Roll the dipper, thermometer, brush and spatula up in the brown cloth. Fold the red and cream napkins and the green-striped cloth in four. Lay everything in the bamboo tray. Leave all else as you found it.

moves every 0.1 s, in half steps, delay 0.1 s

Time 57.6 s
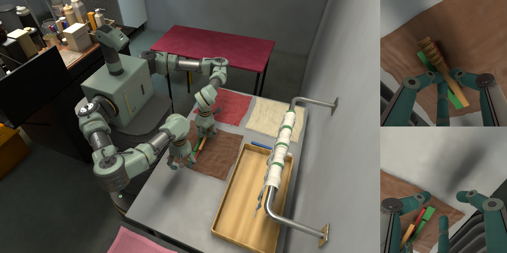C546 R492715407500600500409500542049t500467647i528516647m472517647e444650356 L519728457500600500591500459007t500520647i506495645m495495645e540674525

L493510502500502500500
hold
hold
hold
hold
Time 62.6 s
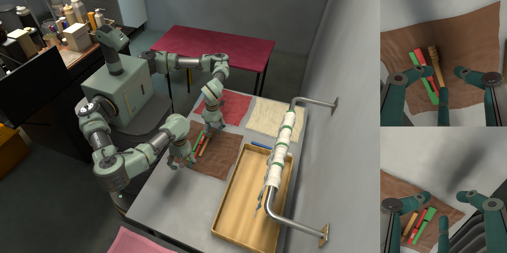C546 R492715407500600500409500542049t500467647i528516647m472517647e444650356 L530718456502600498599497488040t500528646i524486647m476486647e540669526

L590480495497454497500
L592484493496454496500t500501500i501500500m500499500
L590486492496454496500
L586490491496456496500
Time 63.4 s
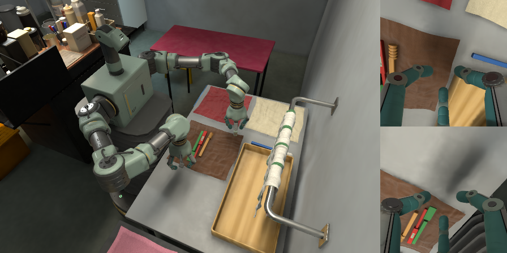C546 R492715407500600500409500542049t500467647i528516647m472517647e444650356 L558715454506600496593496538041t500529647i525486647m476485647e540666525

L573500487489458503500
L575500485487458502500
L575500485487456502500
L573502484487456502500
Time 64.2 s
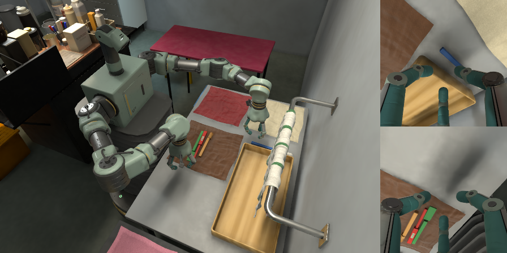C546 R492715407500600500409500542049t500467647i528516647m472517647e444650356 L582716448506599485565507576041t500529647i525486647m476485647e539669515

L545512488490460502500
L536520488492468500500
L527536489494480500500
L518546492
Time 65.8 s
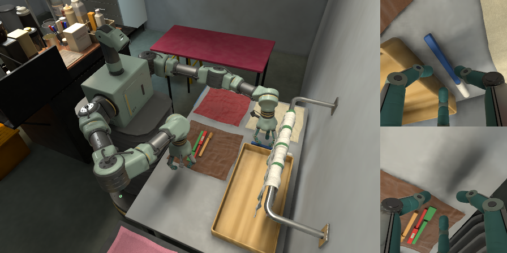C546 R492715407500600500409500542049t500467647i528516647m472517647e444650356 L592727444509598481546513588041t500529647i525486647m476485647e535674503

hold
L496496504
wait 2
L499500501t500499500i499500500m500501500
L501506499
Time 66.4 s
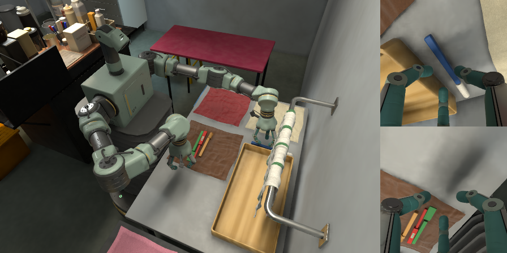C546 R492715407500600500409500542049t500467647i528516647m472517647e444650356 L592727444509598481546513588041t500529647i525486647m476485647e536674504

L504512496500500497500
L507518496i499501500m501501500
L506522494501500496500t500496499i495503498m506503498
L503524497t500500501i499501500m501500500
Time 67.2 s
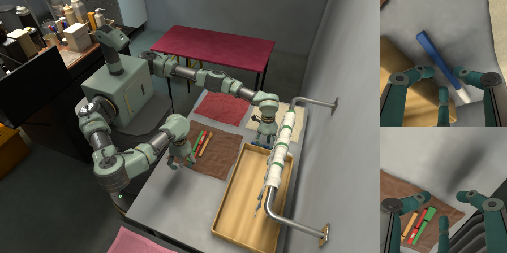C546 R492715407500600500409500542049t500467647i528516647m472517647e444650356 L595733442510598482546512588037t500526647i523487647m477487646e533676497

L494510503t500501500
hold
hold
hold
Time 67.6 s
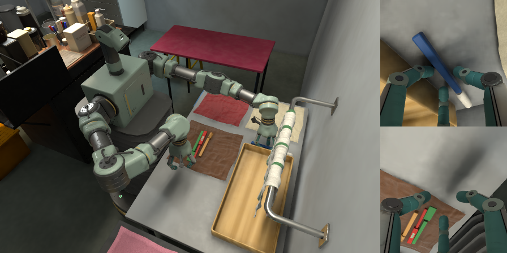C546 R492715407500600500409500542049t500467647i528516647m472517647e444650356 L595736442510598482546512588038t500527646i523487647m477487647e532677496

hold
hold
hold
L492496506
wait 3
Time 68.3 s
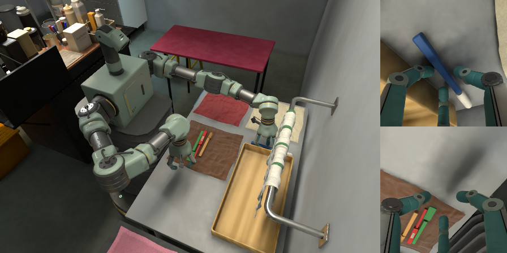C546 R492715407500600500409500542049t500467647i528516647m472517647e444650356 L595736442510598482546512588038t500527646i523487647m477487647e532677497

hold
L493498504t500496500i496502500m504502500
L494500506t500495500
Li495503500m505503500
L496500504t500495500i495503500m505503500
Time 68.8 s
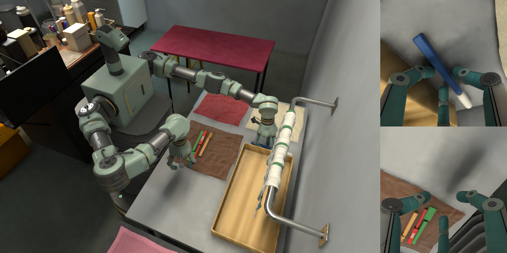C546 R492715407500600500409500542049t500467647i528516647m472517647e444650356 L594736442510598482546512588033t500524646i521488647m479488647e533677497

Lt500495500i495503500m505503500
Lt500495500i495503500m505503500
Lt500495500i495503500m505503500
Lt500501500i495503500m501501500
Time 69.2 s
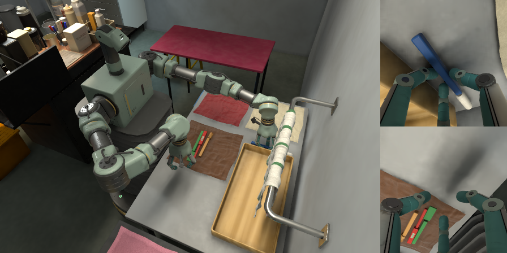C546 R492715407500600500409500542049t500467647i528516647m472517647e444650356 L595737442510598482546512588021t500519647i516491647m484491647e532677497

Lt500494497i492505496m508505496
Lt500487493i486509490m515510490
L493492507t500481490i482512486m520513486
L493482507i486511489m515511489
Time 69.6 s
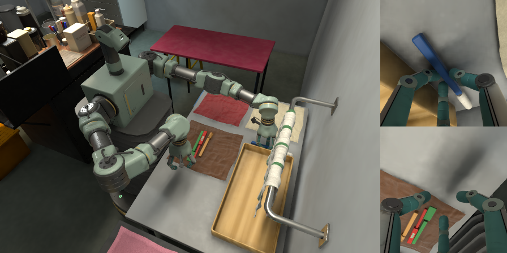C546 R492715407500600500409500542049t500467647i528516647m472517647e444650356 L595736442510598482546512588013t500518646i510493645m490493645e532677497

L492468512t500481490i491511493m509511493
L492452514t500482491i489510492m512510491
L488440519499502499500
L481428526499504499500e521484548
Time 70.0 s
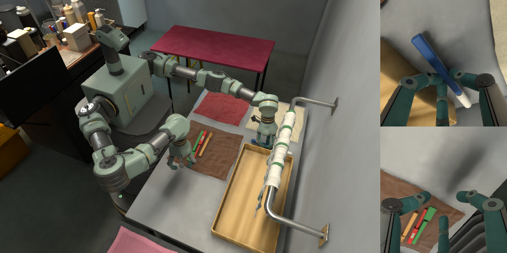C546 R492715407500600500409500542049t500467647i528516647m472517647e444650356 L594733443510598482546512588008t500518646i506493643m494493643e534676500

L468424531500508500500m512511491
L453426538500512500500
L440440540500518500500
L430458541500524500500
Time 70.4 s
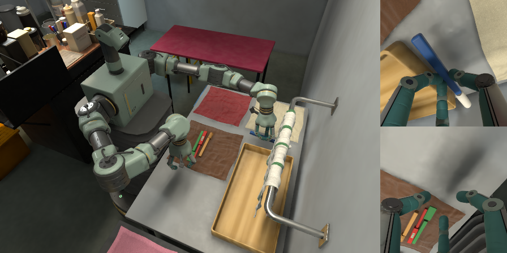C546 R492715407500600500409500542049t500467647i528516647m472517647e444649356 L591722447510598481549512587008t500518646i506493643m494493643e537674510

L423474537500530500500
L417486535501536501500
L412492529501540501500
L407494528500542503500
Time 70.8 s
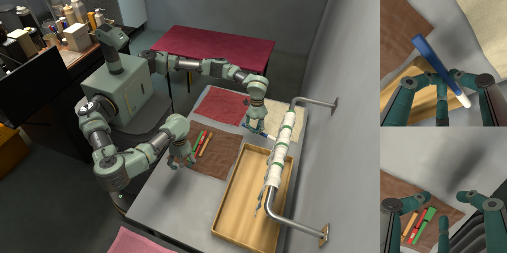C546 R492715407500600500409500542049t500467647i528516647m472517647e444649356 L579717453508598480561511578008t500518646i506493643m494493643e540674525

L404496525499542501500
L403496524499542501500
L407496519500542500500i489511491
L410496517501542501500
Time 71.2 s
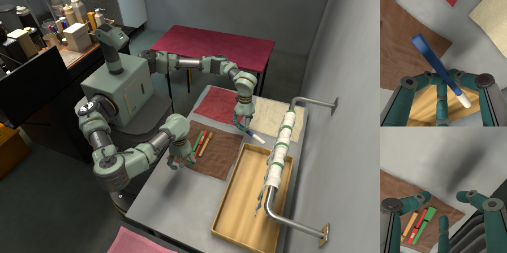C546 R492715407500600500409500542049t500467647i528516647m472517647e444649356 L565716457503598478577511562008t500518646i506493643m494493643e540676534

L415496514501542501500
L420498512501544501500
L425500509500544500500
L427502508500546500500
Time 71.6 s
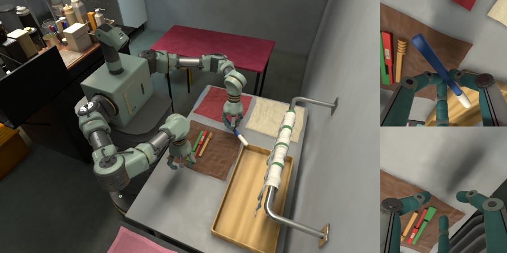C546 R492715407500600500409500542049t500467647i528516647m472517647e445649356 L551716459498598479590511543008t500518646i506493643m494493643e540677538

L428502503500546500500
L428504500500546500500
L429506499500546500500t500483492i489512491m511512491
L431508498499546501500
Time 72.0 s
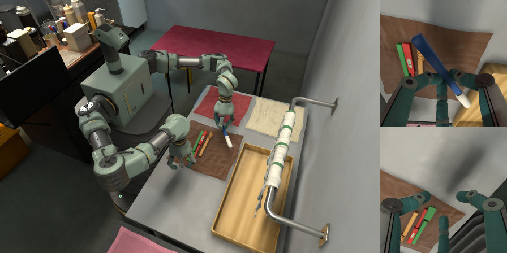C546 R492715407500600500409500542049t500467647i528516647m472517647e445649356 L539717460493598480598511519008t500518646i506493643m494493643e540677539

L433510497499546501500
L435512496501544501500m512510491
L438514496500544500500i488510491
L439516495500546500500
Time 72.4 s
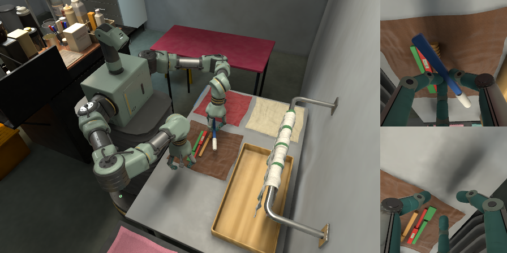C546 R492715407500600500409500542049t500467647i528516647m472517647e445649356 L528719459488598482599511494008t500518646i506494643m494494643e540678538

L442518494500546500500
L445520494500544500500
L452526496500536500500
L457534495
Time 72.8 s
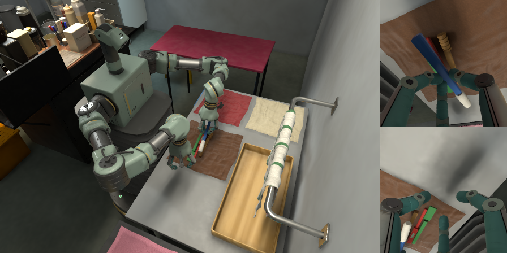C546 R492715407500600500409500542049t500467647i528516647m472517647e445649356 L519722458484598486595511470008t500518646i506493643m494493643e540679534

L467540497
L477538498
L484530499
hold
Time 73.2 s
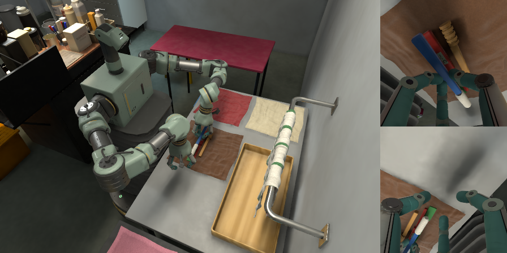C546 R492715407500600500409500542049t500467647i528516647m472517647e445649356 L513728457483598488591511460008t500518646i506493643m494493643e539683532

hold
hold
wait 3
L500498500
L504498498
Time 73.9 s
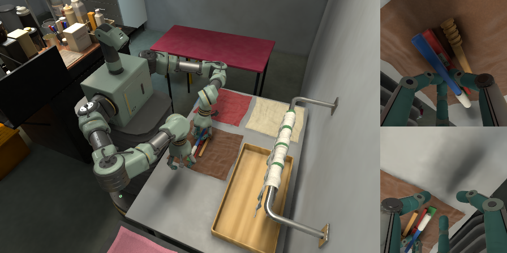C546 R492715407500600500409500542049t500467647i528516647m472517647e445649356 L512730457483598487591511461008t500518646i506493643m494493643e539684531

hold
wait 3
L499498501
L496500502498500496500
L494502500497502494500
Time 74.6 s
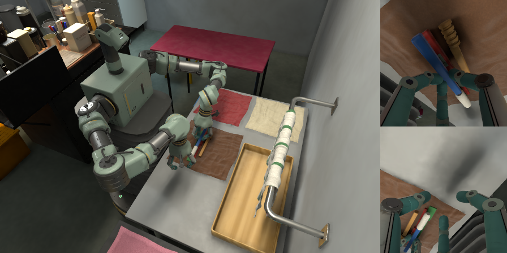C546 R492715407500600500409500542049t500467647i528516647m472517647e445649356 L513730456483598487591511461008t500518646i506493643m494493643e539684531

L493504502498502493500
L493504502497502494500
L493504502497502494500
L496504502496502493500
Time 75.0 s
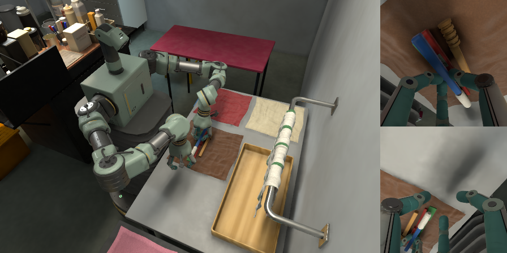C546 R492715407500600500409500542049t500467647i528516647m472517647e445649356 L513731456486598487591508460008t500518646i506493643m494493643e539684531

L496504502497502492500
L496504502
L497504500498500496500
L499504501
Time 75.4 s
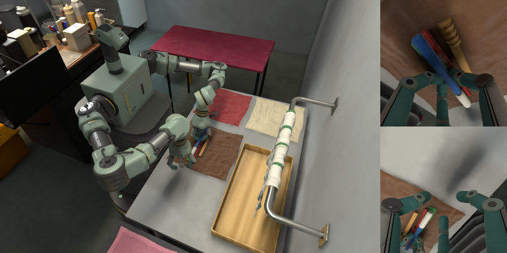C546 R492715407500600500409500542049t500467647i528516647m472517647e445649356 L512732456489598485591504459008t500518646i506493643m494493643e539685531

L499504501499500499500
L499504501
L499504501
L499504501
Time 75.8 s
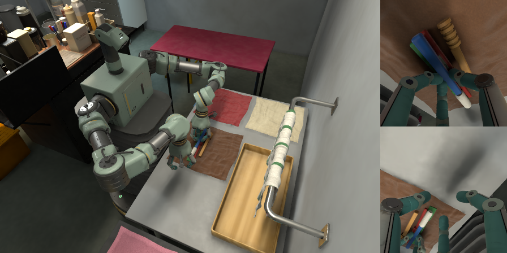C546 R492715407500600500409500542049t500467647i528516647m472517647e445649356 L512733456490598484591503459008t500518646i506493643m494493643e539685531

L499506501
L499498501
hold
hold
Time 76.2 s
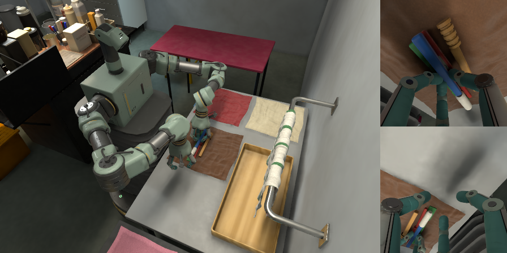C546 R492715407500600500409500542049t500467647i528516647m472517647e445649356 L512734456490598484591502459008t500518646i506493643m494493643e539686532

hold
hold
hold
Lt500484493i489510492m511510492
Lt500492497i494505497m506505497
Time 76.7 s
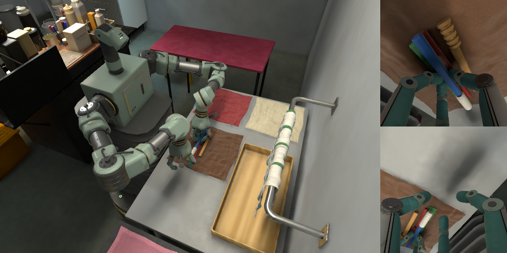C546 R492715407500600500409500542049t500467647i528516647m472517647e445649356 L512733456490598484591502459008t500518646i506493643m494493643e539686532

Lt500501500i499500500m500500501
Lt500502500i501499500m499499500
Li502499499m498499499
L499498501i501500499
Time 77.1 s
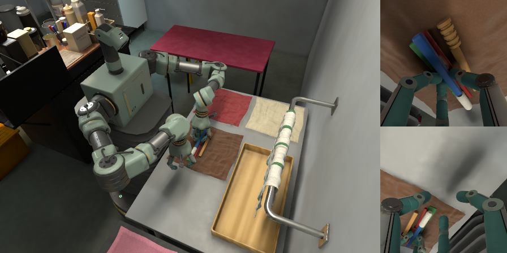C546 R492715407500600500409500542049t500467647i528516647m472517647e445649356 L512733456490598484591502459012t500520647i507492644m493492644e539686532

Li500501499m500501499
Lt500504499i503499500m497499500
Li504498500
Lt500504499
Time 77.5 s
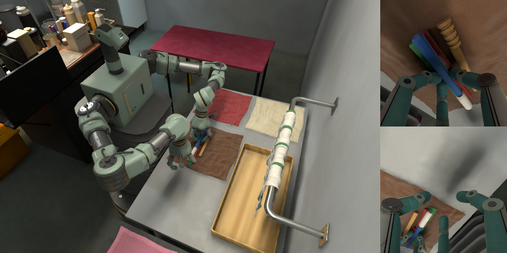C546 R492715407500600500409500542049t500467647i528516647m472517647e445649356 L512733456490598484591502459015t500522646i509492643m491492643e539686532

Lt500500501i506498502m494498502
Lt500501501i508497503m491497503
Li509498503m491497503
L499496501t500501500i507498502m493498502
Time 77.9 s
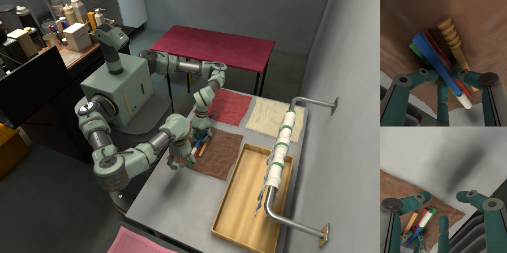C546 R492715407500600500409500542049t500467647i528516647m472517647e445649356 L512733456490598484591502459025t500524647i516489645m485489645e539686532

hold
Lm497499501
Li502500501
hold
hold
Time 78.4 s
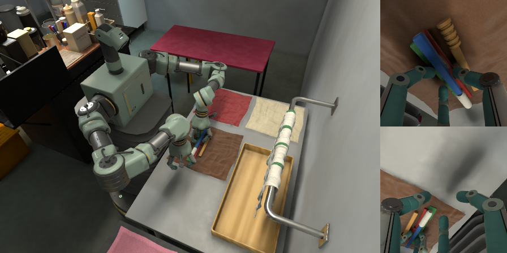C546 R492715407500600500409500542049t500467647i528516647m472517647e445649356 L512733456490598484591502459033t500525647i521488646m479487646e539685532

L499490501t500501500i502499501m499500500
L499480501t500502500i503498501m498499500
L499466504i503498500
L500456506t500503500i503499500m497499500
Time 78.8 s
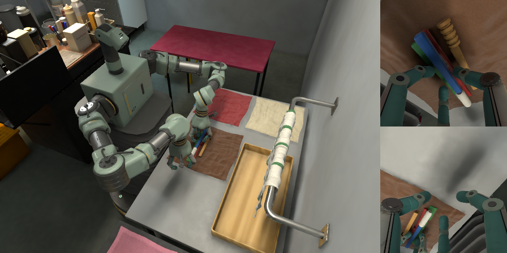C546 R492715407500600500409500542049t500467647i528516647m472517647e445649356 L512732456490598484591502459036t500526647i523487647m478487647e539685531

L502450510501494499500t500502500m498499500
L506448514506486497500t500502500i501499500m498499500
L509450522510478496500
L515454528514472494500t500501500i501499500
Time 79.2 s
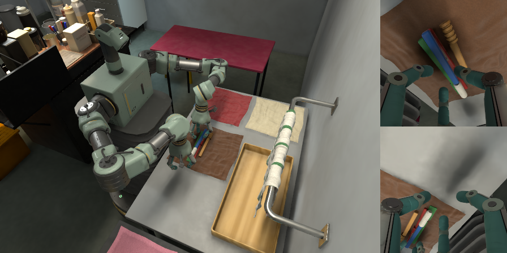C546 R492715407500600500409500542049t500467647i528516647m472517647e445649356 L513724458492599485593502462041t500529647i525486647m475486647e540680531

L521460536517468494500
L527466542518466492500
L529474545517468494500
L528482543514474494500t500501500m499499500
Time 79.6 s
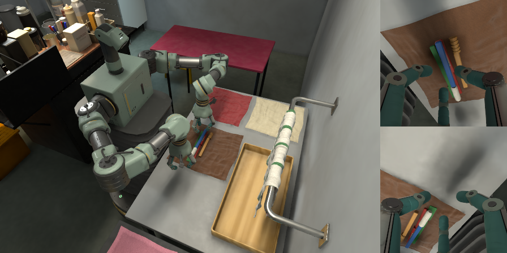C546 R492715407500600500409500542049t500467647i528516647m472517647e445649356 L516718463497600493598501479043t500529647i526485647m475486647e541673532

L525488538510480496500
L518494531508484497500
L512496519
hold
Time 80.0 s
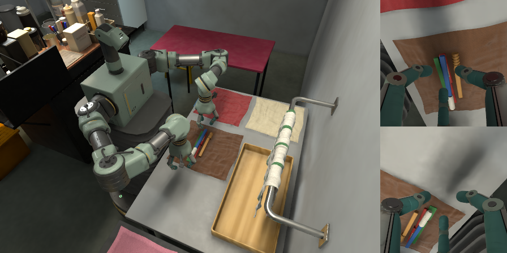C546 R492715407500600500409500542049t500467647i528516647m472517647e445649356 L521717469500600499600500491044t500530647i526485647m474485647e541669536

hold
hold
B499500500
B491503501
B478508502
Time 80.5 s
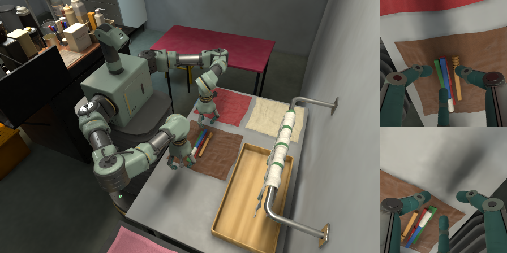C546 R492715407500600500409500542049t500467647i528516647m472517647e444649356 L521717470500600500600500492044t500530647i526485647m474485647e541669537

B467512503
B467512503
B478508503
hold
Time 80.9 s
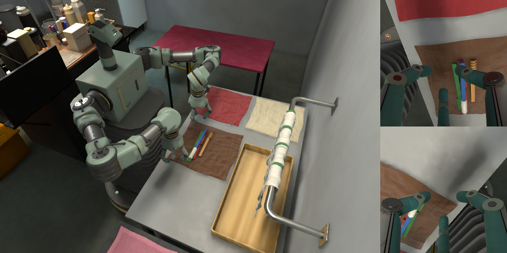C546 R483714418501600500409501541049t500467647i528516647m472517647e437649364 L511716481501600499600499493044t500530647i526485647m474485647e532668545

hold
hold
hold
hold
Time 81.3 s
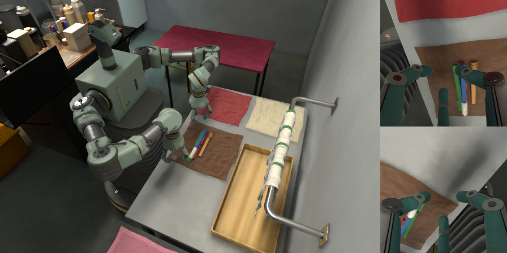C546 R485716416499600501409499541049t500467647i528516647m471517647e437649366 L513718479499600500600501493044t500530647i526485647m474485647e531669547

hold
L496496504
hold
hold
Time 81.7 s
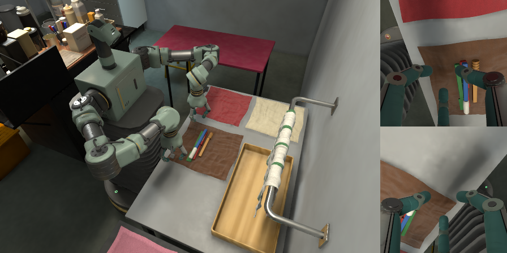C546 R483715418500600500409500541049t500467647i528516647m471517647e436649366 L511717481500600500600500493044t500530647i526485647m474485647e531669547

hold
hold
hold
R497498506500504500500 L496498502500496500500
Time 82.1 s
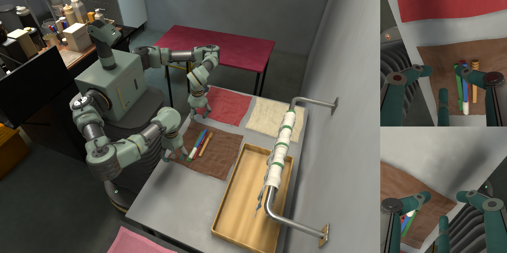C546 R484715417500600500409500541049t500467647i528516647m471517647e436649366 L512717480500600500600500493044t500530647i526485647m474485647e531669547

R497498511500510500500 L493498502500494500500
R496500518500518500500 L489500503500488500500
R495500526500524500500m500499500 L483500503500484500500
R494502533500532500500 L479502505500478500500
